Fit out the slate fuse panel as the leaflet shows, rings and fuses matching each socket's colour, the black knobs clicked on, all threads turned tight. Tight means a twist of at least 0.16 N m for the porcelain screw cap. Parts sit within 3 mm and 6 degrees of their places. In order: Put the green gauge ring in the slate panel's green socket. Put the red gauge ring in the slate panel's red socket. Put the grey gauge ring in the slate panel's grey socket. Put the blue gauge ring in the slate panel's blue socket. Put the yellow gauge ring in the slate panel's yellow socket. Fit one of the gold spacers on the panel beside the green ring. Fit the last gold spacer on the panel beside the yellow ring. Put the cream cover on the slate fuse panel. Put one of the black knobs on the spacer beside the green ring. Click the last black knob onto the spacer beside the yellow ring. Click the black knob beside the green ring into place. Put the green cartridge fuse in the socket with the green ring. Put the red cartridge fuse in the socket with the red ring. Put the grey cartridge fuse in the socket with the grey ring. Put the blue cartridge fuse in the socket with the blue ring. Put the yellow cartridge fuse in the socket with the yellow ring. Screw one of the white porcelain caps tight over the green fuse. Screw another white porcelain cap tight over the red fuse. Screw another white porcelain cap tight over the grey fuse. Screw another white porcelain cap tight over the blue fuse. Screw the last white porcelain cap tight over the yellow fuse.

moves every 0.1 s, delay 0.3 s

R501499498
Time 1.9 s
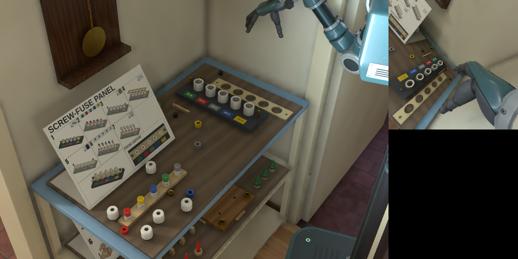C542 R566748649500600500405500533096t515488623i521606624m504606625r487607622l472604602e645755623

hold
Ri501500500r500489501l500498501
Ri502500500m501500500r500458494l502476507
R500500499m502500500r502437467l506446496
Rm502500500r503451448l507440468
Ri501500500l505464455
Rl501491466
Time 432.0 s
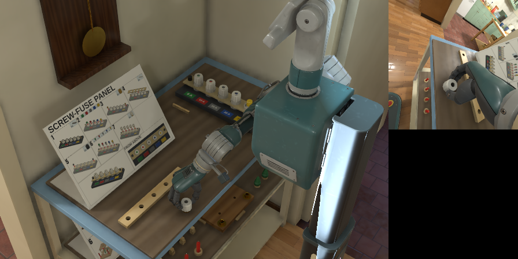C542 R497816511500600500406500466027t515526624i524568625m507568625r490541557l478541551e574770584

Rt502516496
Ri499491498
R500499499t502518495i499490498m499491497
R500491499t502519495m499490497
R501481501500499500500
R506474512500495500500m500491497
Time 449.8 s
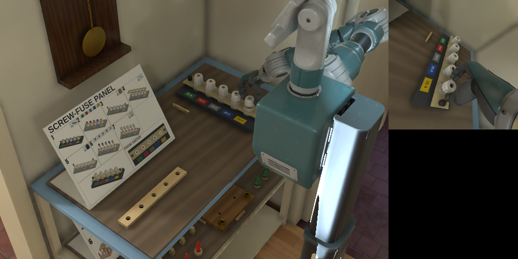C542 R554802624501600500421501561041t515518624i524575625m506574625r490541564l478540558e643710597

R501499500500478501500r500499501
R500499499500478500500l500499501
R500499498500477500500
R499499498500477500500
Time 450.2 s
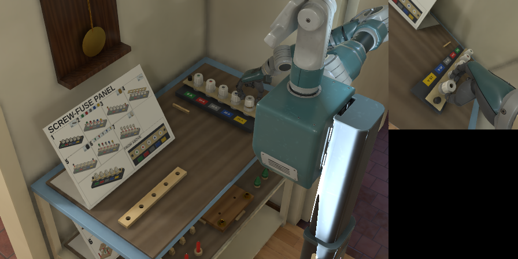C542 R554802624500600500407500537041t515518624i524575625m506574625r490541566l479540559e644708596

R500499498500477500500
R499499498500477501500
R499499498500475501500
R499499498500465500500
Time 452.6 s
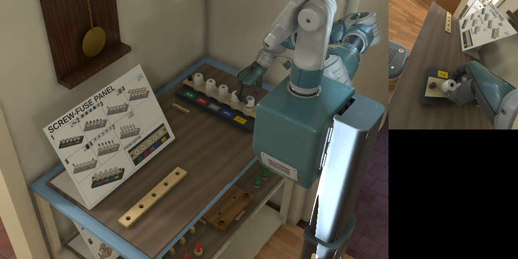C542 R554803624500600500407500464027t514526624i523568625m506568625r491540560l479540554e638714600

R500500498500523501500t503519494l500501498
R500500498501522500500t503514496i499492498m500494498r499501499
R500500498501522500500l500501499
R499500498500523500500t502514497r499501499l500501499
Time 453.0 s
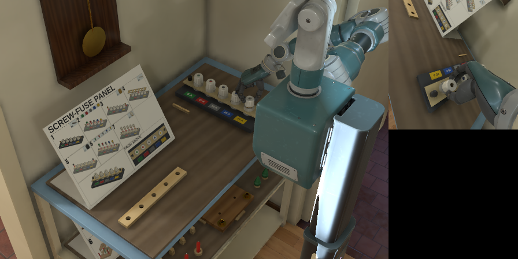C542 R554803624500600500400500507027t514526624i523568625m506567625r491541557l479540552e642710597

R500500498500523500500r500502499
R500500498500523500500t502516496
R499500499500523500500t503518495i499491498m500493498
R499500499500523500500t504520495i499490498m500492498
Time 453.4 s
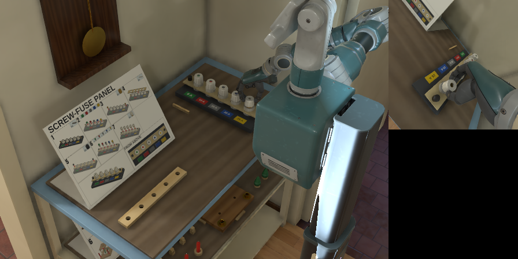C542 R554803624500600500407500536028t514525624i523568625m506567625r490542556l478541551e644709596

R499500499501527500500t504521494i499489497m500492497
R499500499501537500500
R499500499500547500500
R499500499500554500500
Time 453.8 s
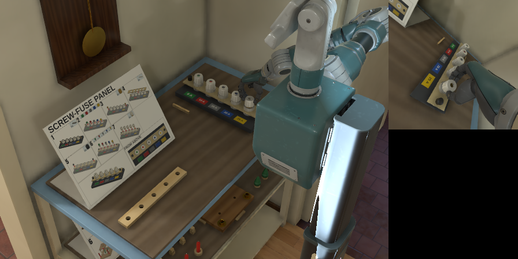C542 R554803624501600500427500569027t515525624i524568625m506567625r490543556l478542550e643710597

R499500499500558500500e466525518
R499500499501560500500
R499500499501560499500
R499500500500560499500
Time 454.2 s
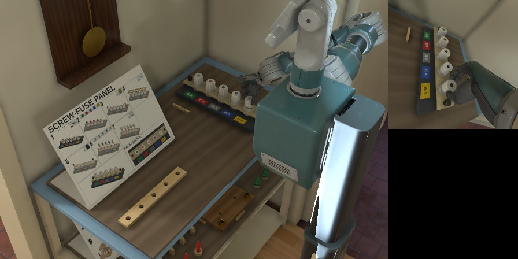C542 R554803623500600500493500600027t514525624i524567625m506567625r490543556l478542550e634718602

R499499500499557499500
R499499499500538499500
R499499499500516499500
Rt507521494
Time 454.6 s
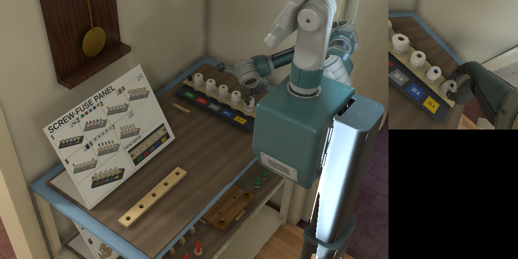C542 R554803623500600500566500575027t513525624i524567625m506567625r490543556l478542550e618729607

hold
hold
hold
hold
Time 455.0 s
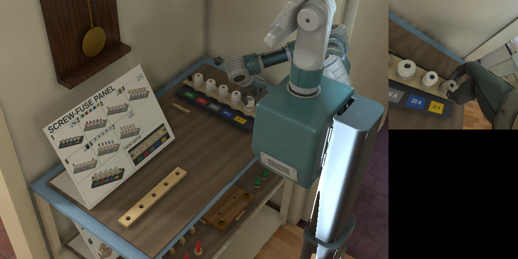C542 R554803623500600500570500571027t514525624i524567625m506567625r490543556l478542550e615730608

R499499500500499500500t504516496i499493498m500494498
R499499500500498500500t501506499i500497499m500498499
Rt500499500i500501500m500501500
R500499500499496500500t500499500i500501500m500501500
R500498500499477500500t500499500i500502500m500502500
R501498499500456500500t501498500i500502500m500502500
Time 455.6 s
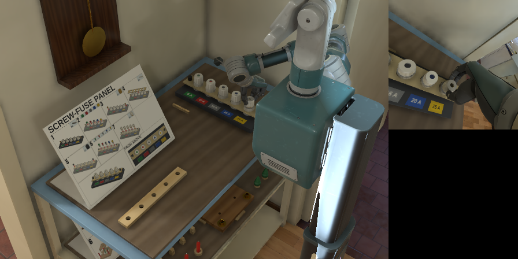C542 R554803623501600500569499572029t514524624i524568625m506568625r490543556l478542550e615730608

R502498497500443500500t501496500i500505500m500505500r500499501l500499501
R502498497500440500500t501496500r500499502l500499503
R500498498500440500500r500498506l501498506
R499498498500441500500t500499500r500499504
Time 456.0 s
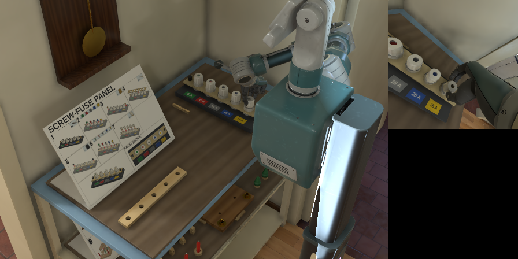C542 R554803624501600500537500593034t514521624i524571625m506570625r490543556l478542550e625725605

R500498498500444500500m500501500r500499507
R501498498499448500500r500499505l500500502
R501498499499456501500t500501500r500499503l500500502
R500498500500467501500r500500501
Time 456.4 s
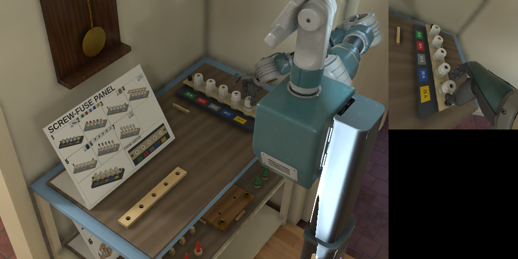C542 R554802624501600500457500590041t515518624i524574625m506574625r490541561l479539556e640713599

R500499499500475501500l500500502
R500499499500477501500
R500499499500478501500
R500499499500478500500
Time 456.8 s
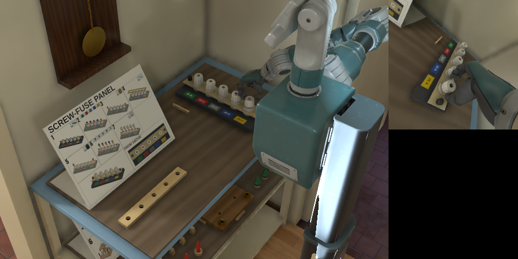C542 R554802623501600500414501551041t515519624i524574625m506575625r490540566l478539559e644709596

R500499498500477500500
R500499499500477500500
R500499498500477500500
R499499497500476500500
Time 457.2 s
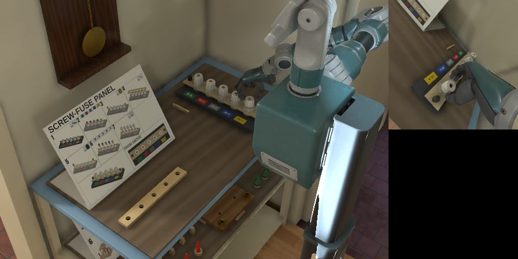C542 R554802624500600500404500526041t515519624i524574625m506575625r490540566l478539560e643708596

R498499498500474501500
R499500499500466501500
R499500499500456500500
R499500498500447500500e470521517
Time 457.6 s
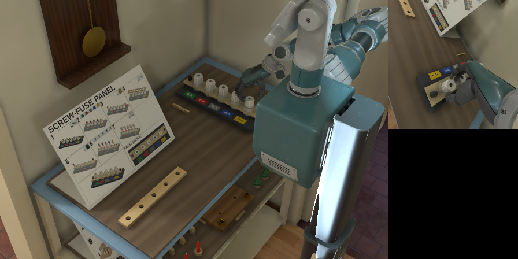C542 R555802624500600501401500490041t515519624i524574625m506575625r490540566l478539560e641711598

R499500499500443500500
R499500499500440500500
R501502499500440499500t500501500i500499500
R501502499500440499500t500507500i500494500m500494500e453517514
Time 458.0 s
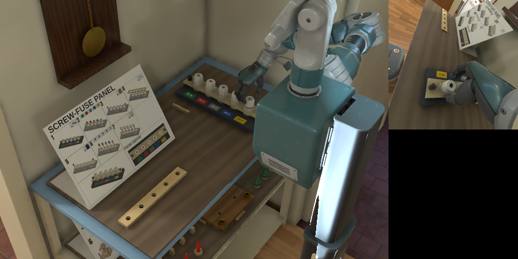C542 R554803624499600500422500437041t515519624i524574625m506575625r490540566l478539560e631718604

R501501499501441499500t500505500i500490500m500489500
R500500499501456499500t500505500i500496500m500496500
Rt500504500i499501500m500499500
R502501500501511498500t500506499i499497499m500499499
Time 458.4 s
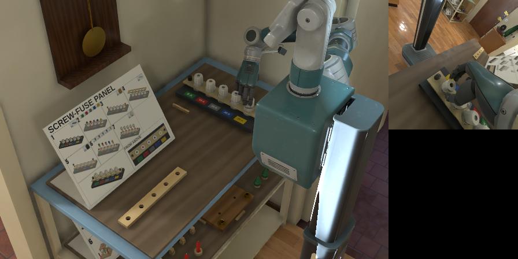C542 R554803624498600499503499400031t515524624i524570625m506569625r490540566l478539560e614725609

R502500499500538499500t501512497i499491498m500494498r500500497l501500498
R502500499500555500500t502517495i499488497m500491497
R502500499500560500500t503519494m500491497r500500497l501500497
R501499498501561500500t504518495r500500497
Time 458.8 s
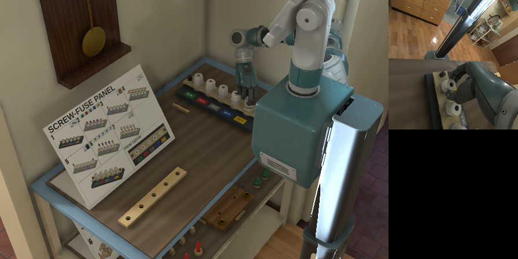C542 R554803624499600499499499400029t514525624i524569625m506568625r490540565l479539559e615726609

R501499498501561500500r500500497l501500498
R501499498500557500500r500500497l500500498
R501500497500553500500r500500497l500500498
R501500497500547500500
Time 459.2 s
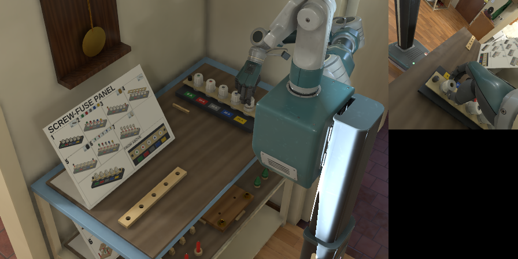C542 R554803624500600500433500425027t513526624i525568625m507567625r490540561l479539556e632719603

R500499497501537500500t505518495r500501498l500501498
R500500497500528500500
R500500497500523500500
R500500497500522500500r499501499l500501499
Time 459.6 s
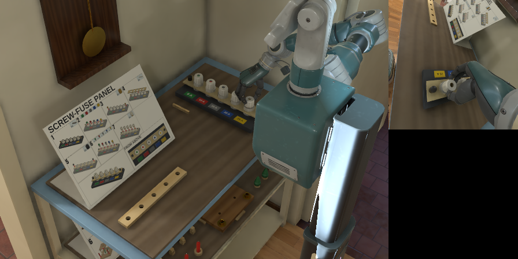C542 R554804624500600500400500490027t513526624i525568625m507567625r491540558l479540553e641711598

R500500497501522500500
R500500497501522500500
R500500497500522500500r500501499l500501499
R499500497500522500500
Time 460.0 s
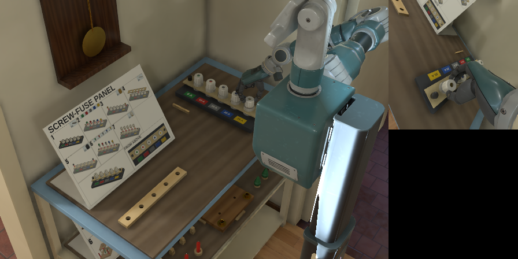C542 R555804624501600500402501518027t514526624i525568625m507567625r490541557l478541552e643709597

R499500497501522500500
R499500497501522500500
R499500497500525500500
R499500498500534500500
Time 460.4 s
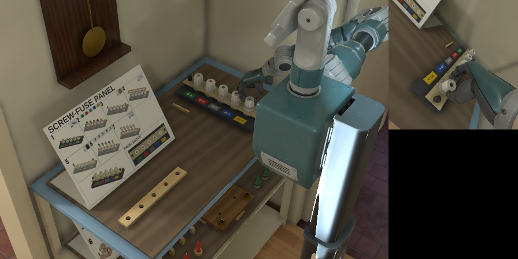C542 R555804624501600500413500549027t514526624i525568625m507567624r490542556l478542551e643709597

R499500498500544501500
R499500498501552501500
R499500498501557500500t505519495r500501500e468527517
R499500498500560499500
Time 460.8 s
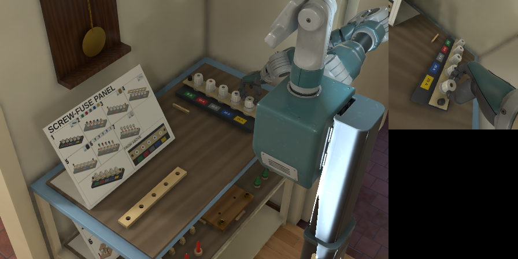C542 R555804624501600500437501578027t515526624i525568625m507567624r490542556l478542551e641712598

R498500499500560499500
R499500499500560499500
R499500499500559499500e457523511
R499500499500542499500
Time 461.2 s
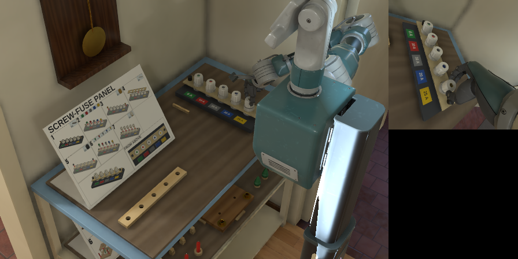C542 R555804623500600500510500599027t515525624i524568625m507567624r490543556l478542551e627724605

R499499499500520499500
hold
hold
hold
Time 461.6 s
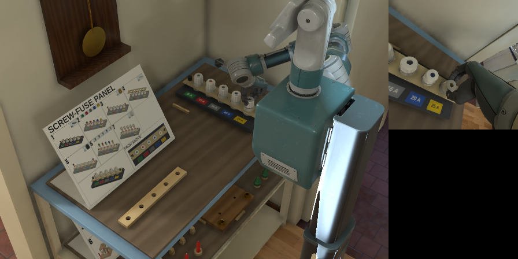C542 R554804623500600500571500571027t515525624i524568625m506567624r490543556l478542551e615730608

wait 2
R500499500500498500500t503512497i499494499m500496499
R500499500500497500500t500502500i500499500m500499500
Rt500499500i500501500m500501500
R499499499500495500500t500499500i500502500m500502500
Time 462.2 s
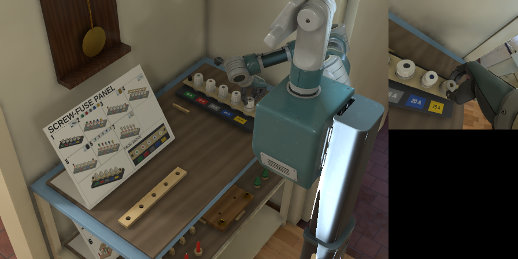C542 R554804623500600500571500570027t515525624i524568625m506567624r490543556l478542551e615730608

R499499499500477500500t500499500i500502500m500502500
R500499499500456500500t500498500i500503500m500503500
R501498498500443500500t500495500i500504500m500505500r500498502l500499502
R501497497500439500500m500505500r500497504
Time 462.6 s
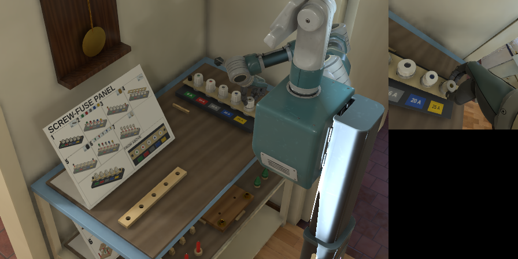C542 R554804624500600500561500579032t515522625i524570625m506569625r490543556l478542551e617729607

R501497498500439500500t500498500i499502500r500498506l501498505
R500498498500440500500i499501500r500499505l500499504
R500498498500444500500l500500503
R500498498500449500500i500501500r500500502l500500502
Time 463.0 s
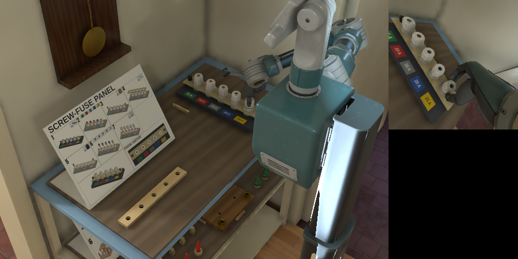C542 R554803624501600500496500600041t515518625i524573625m506574625r490541559l478541553e634718602

R500498499500457501500r500500502
R500498499500466501500r500500502l500500501
R500498499500474501500r500500502l501500501
R500498499499478501500
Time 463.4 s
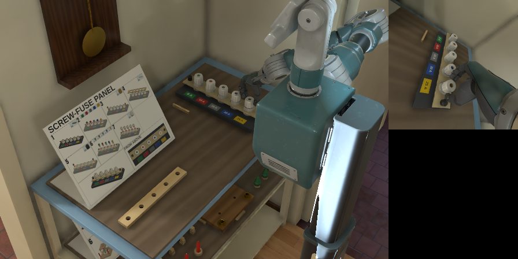C542 R554803623501600500425501566042t515518625i524575625m506575625r490540564l478540558e643710597

R500499499499479501500
R500499499500478500500l500499501
R499499499501477500500
R499499498500477500500
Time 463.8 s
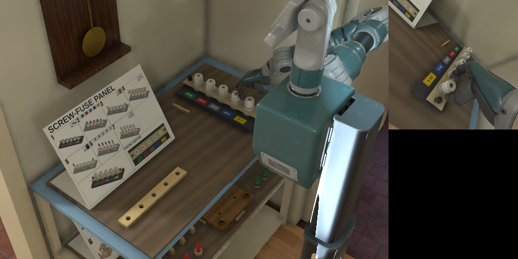C542 R554802623500600500409500541042t515518625i524575625m506575625r490540566l479540558e644708596

R500500498500477500500
R499499497500477501500
R499499498500477501500
R499499498500470500500
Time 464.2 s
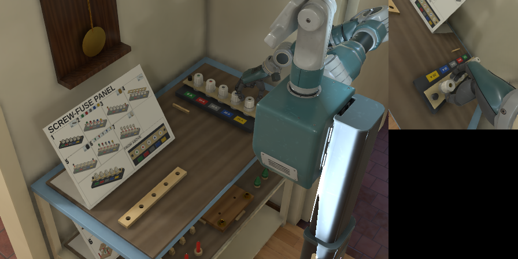C542 R555803624501600500400501508042t515518625i524575625m506575625r490540566l479539559e643710597

R499499499500458500500
R499499499500447500500e472521516
R499500499500442500500
R499500499500440500500
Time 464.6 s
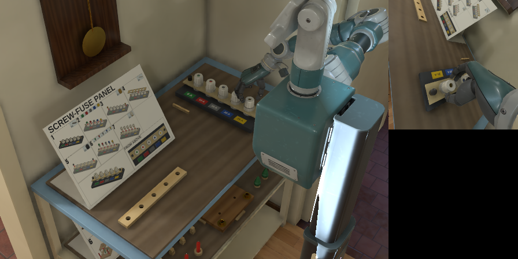C542 R555803624500600500403500474042t515518625i524575625m506575625r490540566l479539559e638714600

R500501499500440500500
R501501499500440499500e454517514
R501502499501439499500
R500502499501439499500
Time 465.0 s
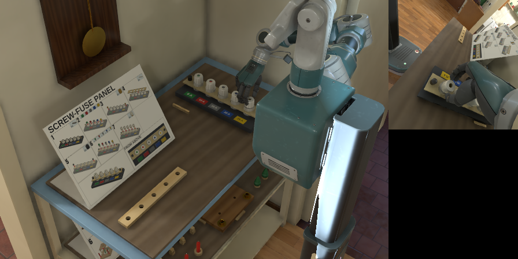C542 R554803624498600500460499408042t515518625i524575625m506575625r490540566l479539559e623723606

R500502499501440499500e463507507
R501502500501450498500t500506500i500495500m500496500
R501503500501472498500t500511500i500490500m500490500
R501504500501490499500t500506500i500494500m500495500
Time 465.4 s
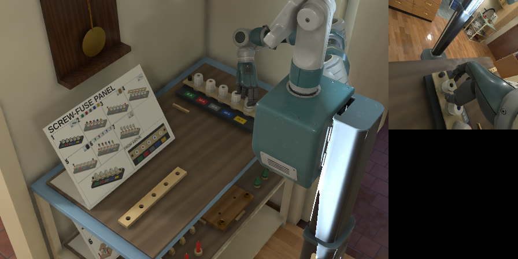C542 R554804624498600499541500409042t515518625i524575625m506575625r490540566l479539559e608727610

Rt501507498m500498499r500500499
Rt502518494i499493497m500494497r500500497l500501498
Rt503529489i498487496m499488495l501500497
R501500499501511500500t503529489i498485495m499486495r500500497l501501497
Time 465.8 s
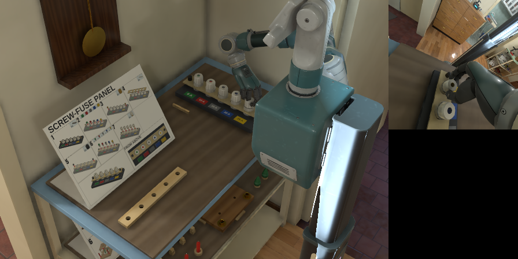C542 R554804624499600499563499422030t515525624i524570626m506569625r490540566l479539559e604728611

R501500498501531500500t504529489i498483495m500484495r500500497l501501498
R501500498501549500500r500500497l500500498
R501500498500557500500m500485495r500500497l500500498
R501500498500558500500r500500497l500500498e537490492
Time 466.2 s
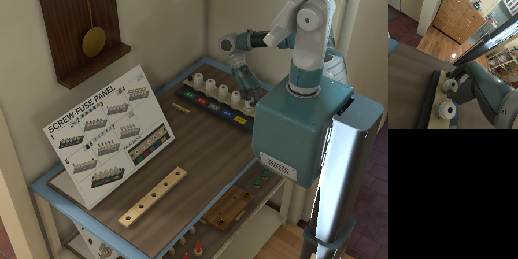C542 R554805624500600499555500416026t514528623i524569625m505569624r490540562l479540556e606728610

R501500498500558500500
R500500498501558500500t504530488i497485496r500501498l500501498
R500500498501558501500
R500500498501558501500
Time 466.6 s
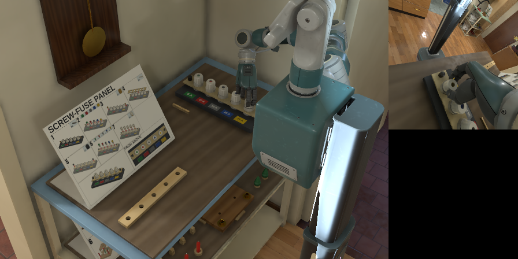C542 R554805624500600500481500402026t515527624i525568625m506568624r490540559l479540554e620725607

R500500498500558501500r499501499l500501499
R500500498500552500500
R500500498500540500500
R499500498501530500500r500502499
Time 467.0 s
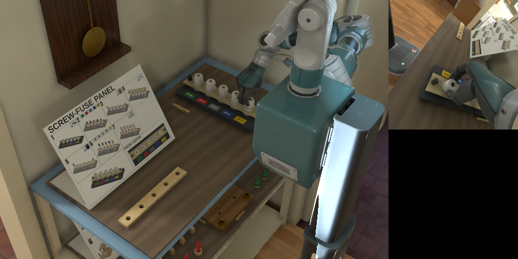C542 R555805624500600500411500454026t515527624i524568625m506568624r490541557l478541552e636716601

R499500498501526500500
R500500498500525500500
R500500499500524500500
R499500499500523500500
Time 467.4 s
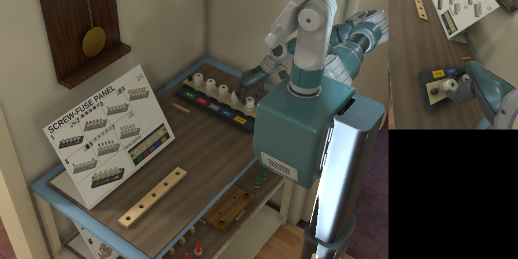C542 R555805624500600501400500500026t515527624i524568625m506568624r490543556l478542551e641711598

R499500499500522500500
R500500499500521500500
R500500500500522499500t508531488
R500500501501519499500
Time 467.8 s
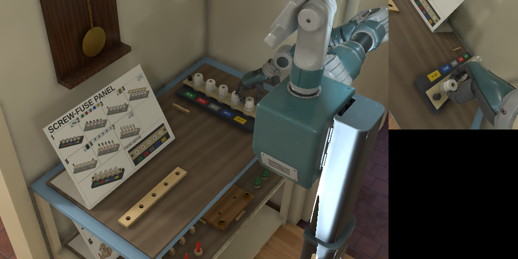C542 R554805623500600500405500531026t511527624i524567625m506568624r490543556l478542551e643709597

R500500501501512500500
Rt511531488
hold
Rt513531488
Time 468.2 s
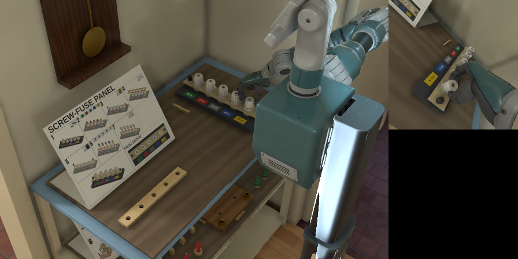C542 R554805623500600501414499551026t509527623i525567625m507569625r490543556l478542551e643710597

hold
hold
R500500500500510499500
R500500500500517499500t513532487
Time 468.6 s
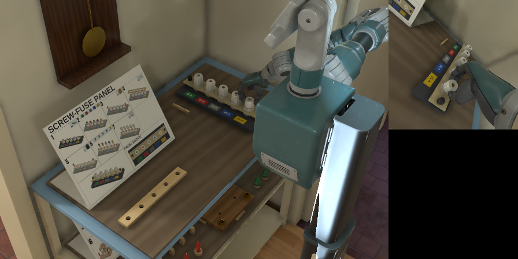C542 R554805623500600501415499552026t510527624i525567625m507569625r490543556l478542551e643710597

R500500501500515500500
hold
R500500500500503500500
Rt515532487i496485495
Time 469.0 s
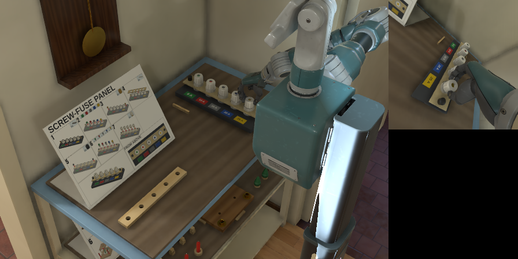C542 R554805623500600500423500564026t510527624i525567625m507568625r490543556l478542551e642710597

hold
hold
Rt516532487
Rt513526491i498488496m499488495
